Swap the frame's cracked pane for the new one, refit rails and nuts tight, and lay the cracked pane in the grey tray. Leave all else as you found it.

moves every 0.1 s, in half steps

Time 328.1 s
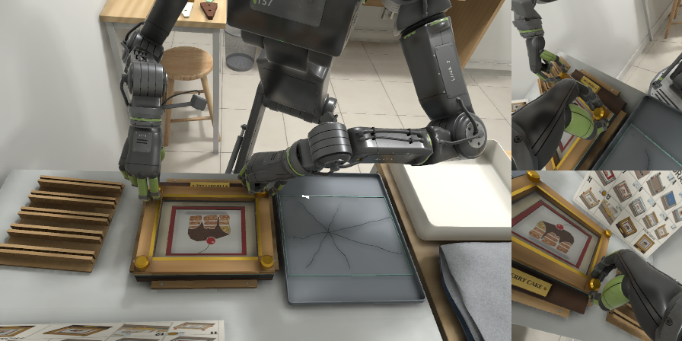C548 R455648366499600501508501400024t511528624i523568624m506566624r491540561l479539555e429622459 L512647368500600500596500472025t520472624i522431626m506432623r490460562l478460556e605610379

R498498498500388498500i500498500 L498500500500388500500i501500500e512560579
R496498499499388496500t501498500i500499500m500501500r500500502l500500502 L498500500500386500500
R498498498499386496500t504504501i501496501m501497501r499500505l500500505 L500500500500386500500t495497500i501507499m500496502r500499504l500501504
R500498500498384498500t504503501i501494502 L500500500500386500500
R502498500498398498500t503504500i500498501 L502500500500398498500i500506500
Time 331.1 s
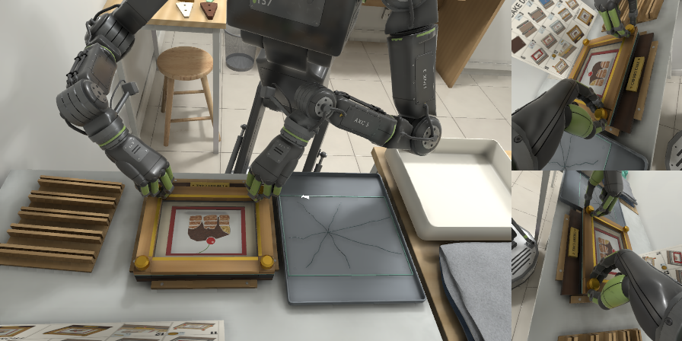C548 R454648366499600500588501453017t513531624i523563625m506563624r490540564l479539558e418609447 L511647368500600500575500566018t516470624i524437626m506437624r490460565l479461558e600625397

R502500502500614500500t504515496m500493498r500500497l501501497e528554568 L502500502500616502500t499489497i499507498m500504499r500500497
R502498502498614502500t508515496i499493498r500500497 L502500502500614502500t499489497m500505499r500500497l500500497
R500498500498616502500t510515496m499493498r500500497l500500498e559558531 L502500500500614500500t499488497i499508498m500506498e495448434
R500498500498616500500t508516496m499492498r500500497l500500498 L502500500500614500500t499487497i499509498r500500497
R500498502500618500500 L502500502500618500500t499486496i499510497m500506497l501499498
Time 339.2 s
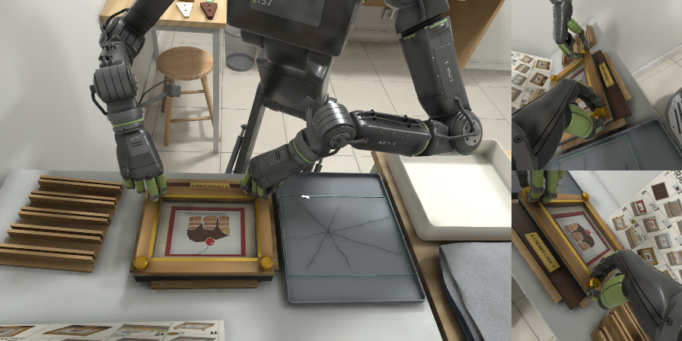C548 R454648366500600500546500411015t516533623i523563624m505563624r490540563l479539556e421615457 L512647368500600500599500512016t516467622i523435625m506435624r490460563l479461557e608613385

R502498500500576500500m500488495l501500498e543538510 L502498500498574500500t502475490i498517495m500515495r500500497l501499497
R502500500500604500500i498486495r500500497l500500498 L502496500498604500500t502474489i498518494m500515494r500500497
R502498498500616502500t503530487l500500498 L502496502500614500500t501474489i498519494r500499497l500500498e438478445
R500498498498590502500 L503496504502588502500t500474488i498520493r500499497l500500498
R498498500498544502500r500501498l500501498 L503494506502542502500t499474488l500500498
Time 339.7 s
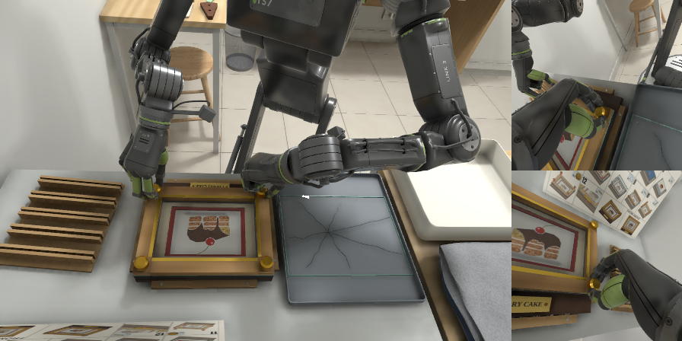C548 R455648366500600500464500407015t514532623i523562624m506563624r490540559l479539553e437626456 L511647367499600500575501434015t519466623i524434625m506438624r490459558l479460553e598607373

hold
Lt497474488r500499498l500499498
Rt505529487i499488496r500501499l500501499 Lt497475489i496517494m500512494
Rt502515495i499494498m500494498 Lt498488496i498508498m500506498r500500499l501500500
Rt500499500i499500500m500501500r500500501l500500501 Lt501500500i500499500m501500500r500501501l500501501
Rt500498500i499502500m500502500r500499501l500499501 Lt501502500i501498500m501498500
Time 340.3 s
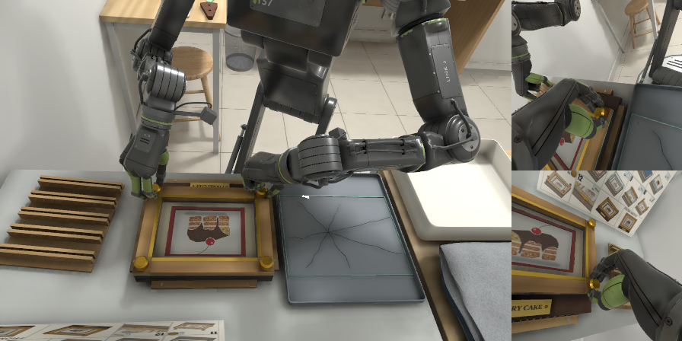C548 R455647366500600500462500407019t514530624i523563624m506565624r490541558l478541552e438627456 L511647367499600500574501433017t519467623i525434625m505436625r490459557l478460552e597607372

Rt500496500i500504500m500504500 L503496504t500504500i501496500m500496500
Rt500493500i500507500m500506500r500500502l500500502 Lt498507500i500495499m500495499r500500502l501500502
Rt500493501i501508501m500504501r500500504 Lt497508501i499497500m501495499l501500503
Rt501496501l501499505 Li498499500m501496500r500500504
Lt498503501m501499501r500501504
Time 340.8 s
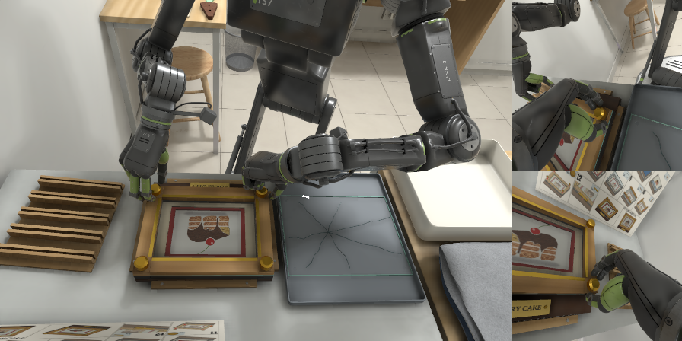C548 R454647366500600500462500408033t515523624i523570625m506570625r490540561l478540555e438627456 L512647367499600500574501433031t516475624i525430625m506429625r490459560l479460555e598607372

R500498500500468500500i501503501r500500502l501499504 L500500502500470498500r500500503l500500502
R502500500500420500500t500503500i500502501r500500504l500500503 L500500502500422498500t499499500r500500505l500501504
R502500502502394498500t500507500i500490500m500496500 L501500506500394500500t499495500i500509500m500505500e557522554
R501500504502388498500t500506500i500489500 L499500506500390502500m500506500e537546572
R499500504500414498500t500505500i500493500m500496501 L498498502500414502500i500505500m500506500
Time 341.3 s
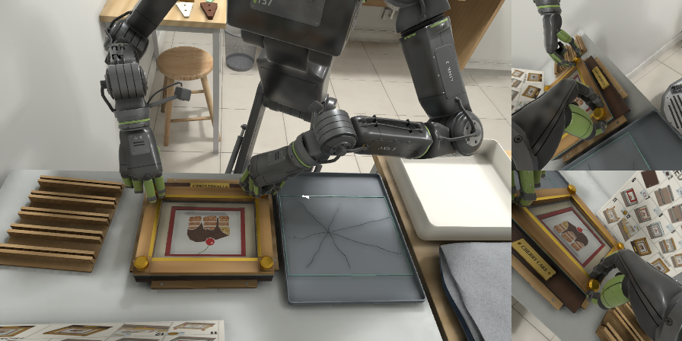C548 R454648366499600500538501408022t515528625i524564626m506567625r490540566l478539560e423617458 L511647368500600501600500504023t515472624i524436626m506433626r490460566l478461559e607613383

R498500502500462498500t499500500m500496501 L502498500500460500500t500497500i499497499m500500499
R502500500500492498500t500499500m500495500 Lt500497500i499496500m500499499
R502500500500502500500t500507498i499494498m500497498l500500499 L502498500500502500500t500496500
R502500502500528500500t502522493i499488496m500493496r500500498l501500497 L500498502500528500500t500498500i500502500m500502500
R503500504500570500500t504533486i498484494m500489494r500500497 L500500502498572500500t501489496i499508498m500508498r500500498l501499499
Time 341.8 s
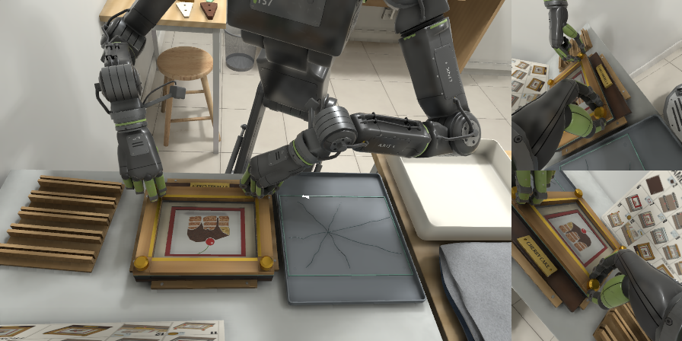C548 R454648366500600500532500405016t514530624i524561625m506563624r490540565l479539558e421616458 L512647368500600500600500497020t515468624i524433625m506433625r490460566l478461559e607614385

R502500502500600500500t505535485i497484494m499487494l501501497e566552505 L502498500498602500500t503476491i499514496m499514495r500500497l501500497e465472446
R500500500500614502500i497484494m499486493r500500497l501500497 L502496500500612500500t503472488i498515495m499516493l501500497
R500498500500594502500r500500497l500500498 L500494502500590502500t501472487i498517495m500516493r500500497
R500498502500546502500t508531486m500487494l500500498 L500494502500546502500t497473487i498517494r500500497l500500498
R498498502500512502500t509529488i496488496m500489496r500500497l500500498 Li498518494l500500498
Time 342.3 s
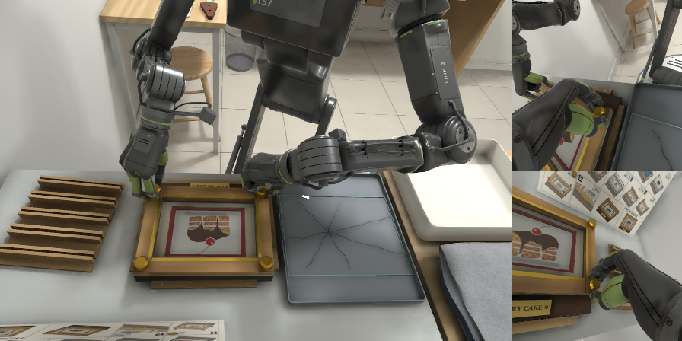C548 R455648366500600500462500407014t511532624i525559624m506562624r491540560l479540554e438627456 L511647367499600500574501433013t523464623i524434625m506437625r491460562l479461555e597609373

Rt510525490i496490496m500490496l500501498 Lt492474488r500500497l500499498
Rt510523492i497491497m499491497r500501497l500501498
Rt504512496i499494498m500495498r500500499l500500499 Lt495486495i498509498m500507497r500500499l500500499
Rt498500500i501499500m501500500r500500502l500499501 Lt501500500i500499500m500501500r500500502l500501501
Rt497498500i500501500m501502500r500500502 Lt500502500i500497500m500498500r500500502
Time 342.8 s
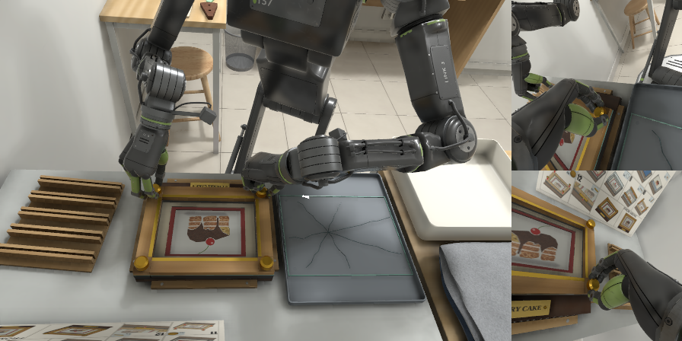C548 R454647366500600500462500407018t513529624i525560625m506563625r491540559l479540553e438627456 L511647367499600500574501432016t523465623i525434625m505436625r491460561l479461554e597609373

Rt498497500i500503500m500504500 Lt500504500i500495500m500496500
Rt500493500i500509500m500508500r500500502l500500502 Lt498508500i499494500m501494499r500500501l500500502
Rt502494500i500510500m500508500r500500504l500500503 Lt495509501i499497500m501494500r500500502
Rt503497500i499510500m500503500r500500504l500500503 Lt494507501i499500500m501497500r499500503
Ri498507500r499500503l501500504 Lm500500501l500500502
